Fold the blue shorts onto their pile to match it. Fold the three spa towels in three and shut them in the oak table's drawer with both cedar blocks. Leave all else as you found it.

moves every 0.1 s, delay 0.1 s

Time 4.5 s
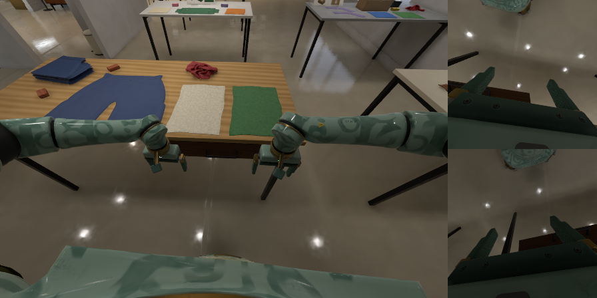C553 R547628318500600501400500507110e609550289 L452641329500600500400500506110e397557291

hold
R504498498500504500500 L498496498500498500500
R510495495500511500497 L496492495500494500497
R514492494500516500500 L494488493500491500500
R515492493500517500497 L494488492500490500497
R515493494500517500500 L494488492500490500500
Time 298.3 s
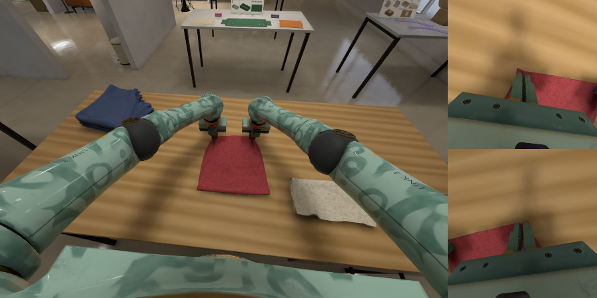C553 R538645374501597524600500495006e562569297 L493645374500598518600500495004e459569305

R501489491511500500495 L499487492512500499500
R500486490511500499500 L499486490512500499500
R501487490510500499500 L499487491512500499500
R501488491510500500500 L499488492512500499500
R500488491509500500500 L499489492510500499500
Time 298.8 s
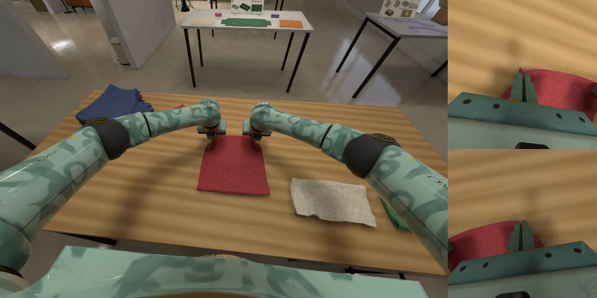C553 R539639370502590544600500495004e586569294 L493638370502592540600500495004e436569304

R500488491509500500500 L499489491509500499500
R500490491508500500500 L498489491509500499500
R500491490508500499500 L498489492509500500500
R500490490508500499500 L498490492509500500500
R500489491508500500500 L499490492509500500500
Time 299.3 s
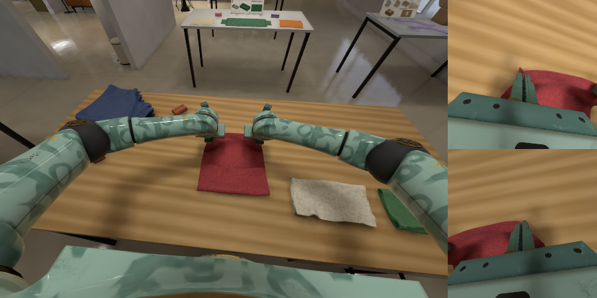C553 R539633366503583556600500495004e593570292 L492633366503584554600500495004e429569303

R500490491508500499500 L499489491509500499500
R500490491507500499500 L499489492509500499500
R499494494505500500500 L499494495506500500500
R500498498 L500498498
hold
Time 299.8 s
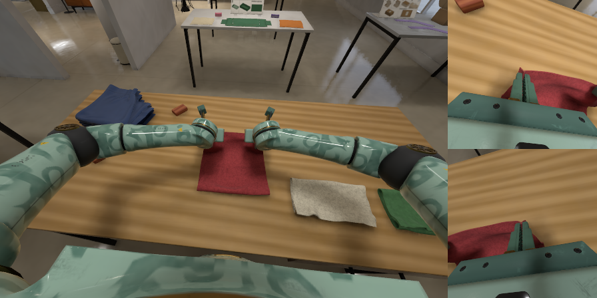C553 R539628361503574567600500495004e598571289 L492628362504575567600500495004e424571301

hold
hold
hold
B491500500
B476499500
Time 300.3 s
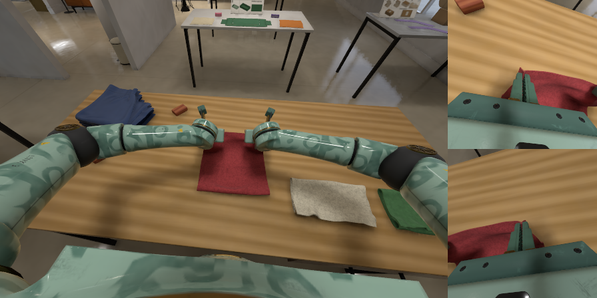C553 R539629361503575567600501495004e598571287 L492628361503575566600500495004e424571299

B461499500
B452498500
B447498500
B451498500
B459499500
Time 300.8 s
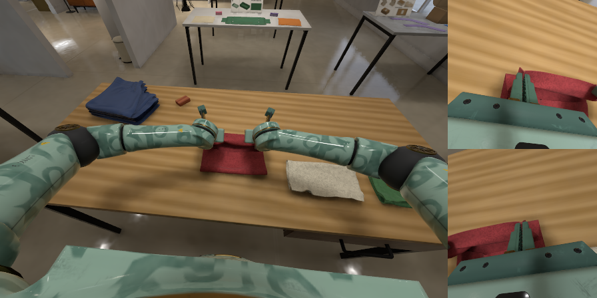C553 R539628361503574567600501495004e598571289 L492628362504575566600500495004e424571301

B473499500
hold
hold
hold
hold
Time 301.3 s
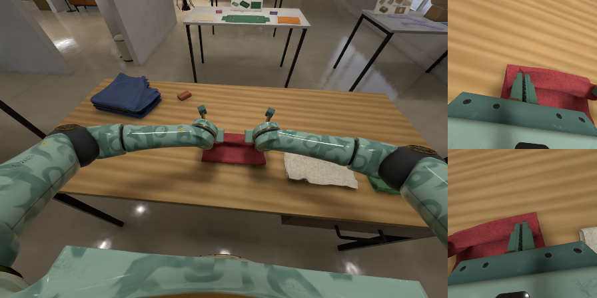C553 R539629361503574567600501495004e598571288 L491628362503575566600500495004e424571300

hold
hold
hold
hold
hold
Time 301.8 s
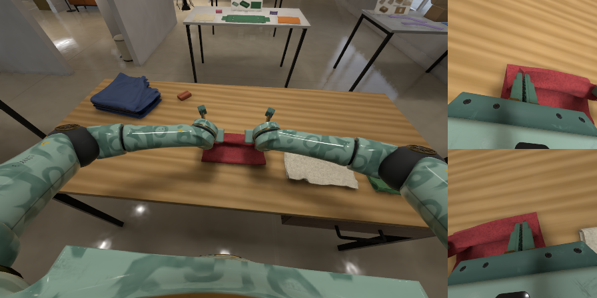C553 R539629361503574567600501495004e598571288 L492628362504575566600500495004e424571301

R500502495504500500500 L500502495504500500500
R499506491507500500500 L500506492508500499500
R499508489509500499500 L499508491509500499500
R499507489509500499500 L498508490509500500500
R500507489510500499500 L498508490510499500500
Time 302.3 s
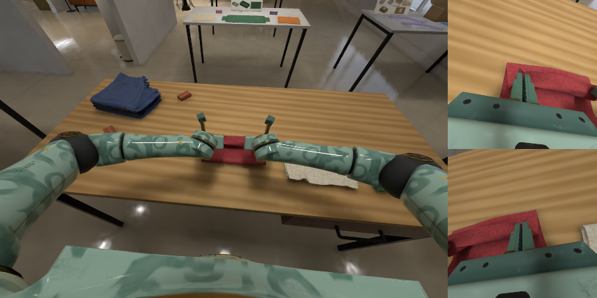C553 R538631357504566575600500495004e599576285 L491631358504566575600500495004e423576298

R500507489509500499500 L500507490510499500500
R499507489509500500500 L500507490509500499500
R499507489509500500500 L499507491509500499500
R499507489509500499500 L499508491509500500500
R499507489509500499500 L500508490509500500500
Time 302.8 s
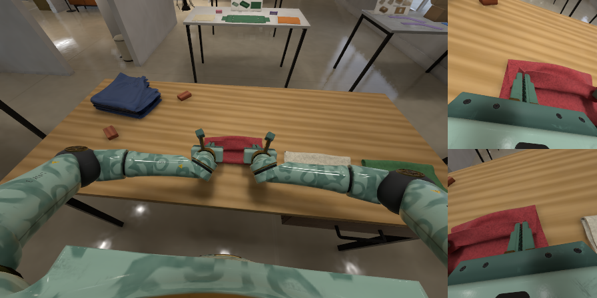C553 R538635352504553585600500495004e600583280 L491635354504553585600500495004e422583293

R499507489509500499500 L499507490509500499500
R500506490509500499500 L499506490509500499500
R500503493506500500500 L499504493506500500500
R500501497
hold
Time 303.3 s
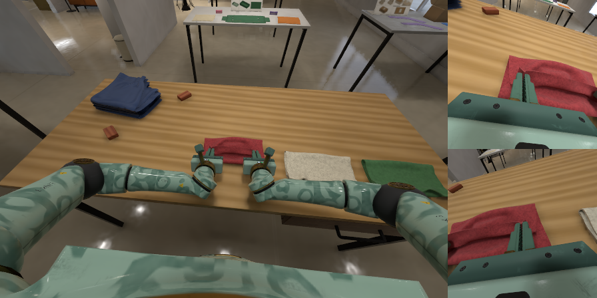C553 R538638348505542591600501495004e599588276 L491638350505542591600500495004e423587289

hold
hold
hold
R500500499500499500510 L500500499500500500510
R500501499500499500512 L500500499500500500512
R500501498 L500500498
